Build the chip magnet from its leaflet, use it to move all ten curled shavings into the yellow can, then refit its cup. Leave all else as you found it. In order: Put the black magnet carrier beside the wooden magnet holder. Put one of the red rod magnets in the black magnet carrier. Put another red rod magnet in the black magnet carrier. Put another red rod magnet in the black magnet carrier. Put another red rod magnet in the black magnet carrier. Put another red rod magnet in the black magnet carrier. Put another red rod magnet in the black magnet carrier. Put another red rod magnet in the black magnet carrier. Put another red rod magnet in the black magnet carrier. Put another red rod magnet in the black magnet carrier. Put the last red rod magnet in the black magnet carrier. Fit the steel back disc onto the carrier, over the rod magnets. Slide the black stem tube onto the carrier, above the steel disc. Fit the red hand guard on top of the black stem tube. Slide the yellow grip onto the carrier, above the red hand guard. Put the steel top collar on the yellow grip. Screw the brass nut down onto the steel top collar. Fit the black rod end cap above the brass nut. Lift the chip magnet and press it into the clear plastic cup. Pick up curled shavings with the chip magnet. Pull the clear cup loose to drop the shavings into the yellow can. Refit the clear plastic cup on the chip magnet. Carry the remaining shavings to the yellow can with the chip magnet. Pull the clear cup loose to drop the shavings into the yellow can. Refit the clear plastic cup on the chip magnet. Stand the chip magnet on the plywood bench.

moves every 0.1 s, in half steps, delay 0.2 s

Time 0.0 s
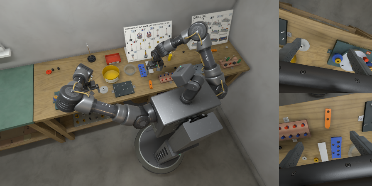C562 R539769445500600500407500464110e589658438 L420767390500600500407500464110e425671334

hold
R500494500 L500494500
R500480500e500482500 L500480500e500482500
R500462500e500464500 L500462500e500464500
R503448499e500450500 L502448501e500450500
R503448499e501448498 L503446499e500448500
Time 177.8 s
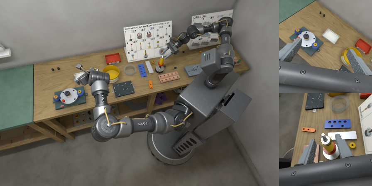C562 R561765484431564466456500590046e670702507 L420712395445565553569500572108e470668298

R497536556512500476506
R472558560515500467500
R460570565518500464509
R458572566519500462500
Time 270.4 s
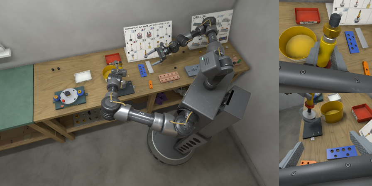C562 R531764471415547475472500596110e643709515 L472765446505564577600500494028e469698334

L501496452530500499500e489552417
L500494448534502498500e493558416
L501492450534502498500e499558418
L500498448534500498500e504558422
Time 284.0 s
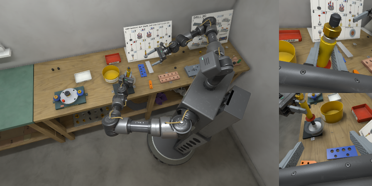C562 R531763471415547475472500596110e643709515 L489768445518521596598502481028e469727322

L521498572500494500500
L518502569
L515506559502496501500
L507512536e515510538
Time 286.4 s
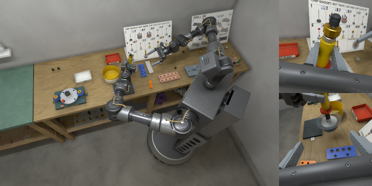C562 R531764471415547475472500596110e643709515 L491756467513521597599502486028e472721341

L423480492502486501500e494484486
R496500499 L410492492502484501500
R480506498499502502500 L404500490500484500500
R458516495498502506500 L404504490500484500500
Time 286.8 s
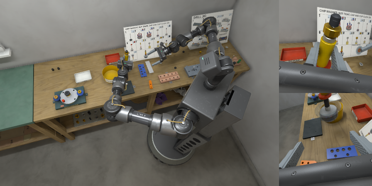C562 R531763471415547475472500596110e643709515 L482747466507521598600503493028e470716338

R432526491499504510500 L402502490501482498500
R413532491498504514500 L404502490502484501500
R404536490498504514500 L419504491502486501500
R402538490497504516500e404552486 L437510492502490501500
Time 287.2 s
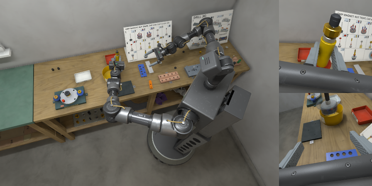C562 R524766471413544476473500596110e636712515 L463748465496521598600502503028e470716336

R403536488497506516500 L468518496500492500500
R403536488497506516500 L489522496
R402536490495506515500 L503514499
R402536490495506515500
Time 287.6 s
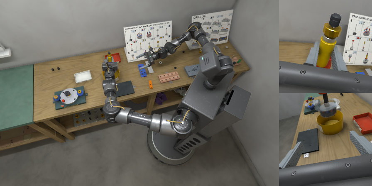C562 R505774469409535478476499597110e618722513 L450751464489521597599502511028e470718336

R405534488497506516500 L503494499
R407530489498506514500
R418524488499504510500
R424518488e431522459
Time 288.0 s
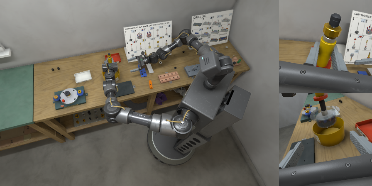C562 R486781467405525480479500598110e602734506 L450753464488521597599503511028e471720337

R433512487
R439508489
R461504492
hold
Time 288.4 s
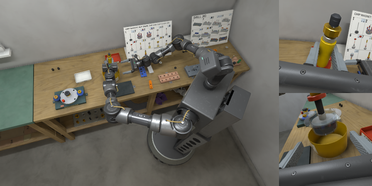C562 R471785465404521481480500598110e589739498 L450753464488521597599503511028e471720337

hold
hold
hold
hold
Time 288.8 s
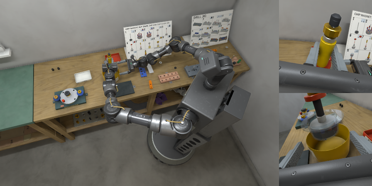C562 R465786464404521481481500598110e584740495 L450753463488521597599503511028e471720337

R492504498 L502502501
R482508496 L504508501
R475512494 L505514504
R472512495 L504514501
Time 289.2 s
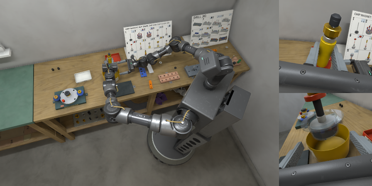C562 R465786464404521481481500598110e584741495 L450754464488521597599503511028e471720337

R463508490
R453504489500500500497 L503500499
R449500488
R451500489500500500488
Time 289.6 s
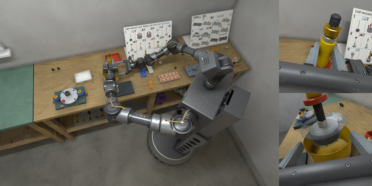C562 R459789463404521481481500598110e579743490 L451757464488521597599503511028e471722338

R459498491
R469498492
R485498495
hold
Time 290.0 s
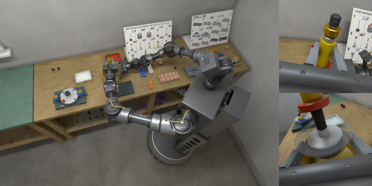C562 R450789461404521481480500598098e571744483 L451757464488521597599503511028e471722338

hold
hold
hold
R501496498500500500496
hold
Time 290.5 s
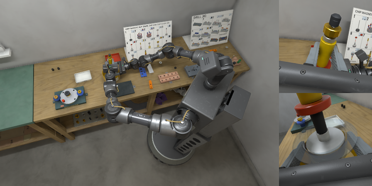C562 R448789460404521481480500598098e570744481 L451757464488521597599503511028e471722338

hold
R502498501500500500496
hold
R502498501500500500496
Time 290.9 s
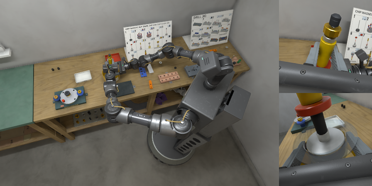C562 R447789460404521481480500598090e570744481 L451757464488521597599503511028e471722338

hold
R501498498500500500496
hold
R501498498500500500496
hold
R503498499
R503498499500500500505
hold
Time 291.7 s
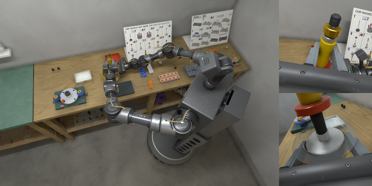C562 R447789460404521481480500598088e569744481 L451757464488521597599503511028e471722338

hold
L501484498
L501474498
L503464499
L503460499
L503456499
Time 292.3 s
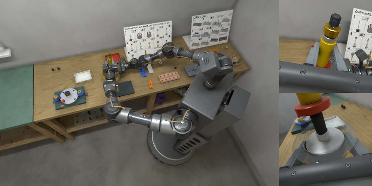C562 R447788460404520481480500598088e569744481 L450756464488522597599503511028e471721338

L502450501
L501464498e496474501
L501470498
L501468498
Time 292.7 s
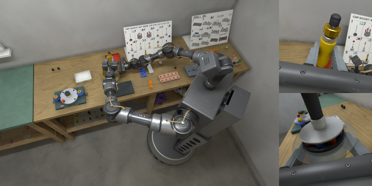C562 R447788460404521481481500598088e570744481 L451749464488521597599502511028e470717337

L503468499
L503468499
L503472497
L501480498
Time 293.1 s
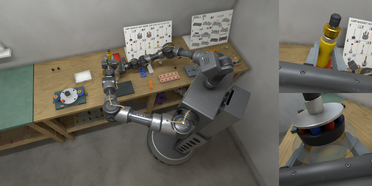C562 R448789460404521481480500598088e570744480 L451743464488521597599503511028e470713336

hold
hold
L503496499
hold
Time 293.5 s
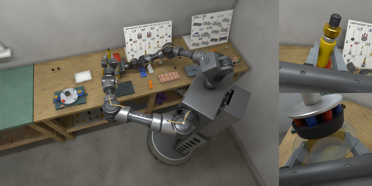C562 R448789460404521481480500598088e569744480 L450741464488521597599503511028e469711336

hold
hold
L503496499
hold
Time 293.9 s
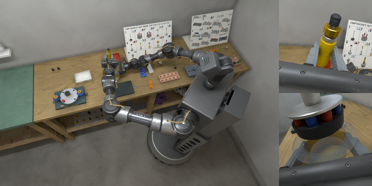C562 R447789460404521481480500598088e570744480 L451741464488521597599503511028e469711336

hold
hold
hold
hold
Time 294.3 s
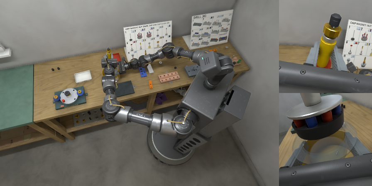C562 R447789460404521481480500598088e570744480 L451741464488521597599503511028e469711336

hold
hold
R501494498 L503498499
R501492498 L503502499
R502488501 L503504499
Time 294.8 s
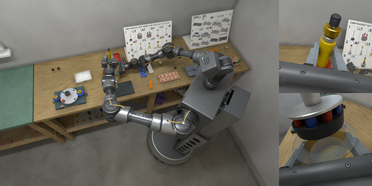C562 R447789460404521481480500598088e570744480 L451741464488521597599503511028e469711336

R502488501 L501506498
R502488501 L501504498
R501488498 L503504499
R501488498 L503504499
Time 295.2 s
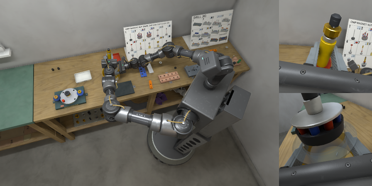C562 R447787461404521481481500598088e570743481 L451743464488521597599503511028e470712336

R501488498 L503506499
R503486499 L501508498
R503482499 L501510498
R501474498 L501516498
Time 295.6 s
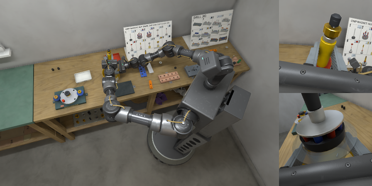C562 R447786460404522481481500598088e570742482 L451744464488521597599502511028e470713336

R501472498 L501522498
R501474498 L503520499
R501476498 L503520499
R501474498 L503516499
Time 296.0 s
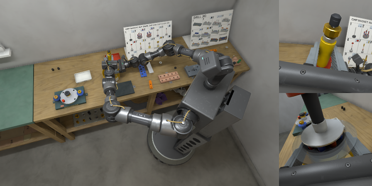C562 R447783460404522481481500598088e570740483 L451747464489521597599502511028e470715337

R503478499 L503514499
R503482499 L503510499
hold
hold
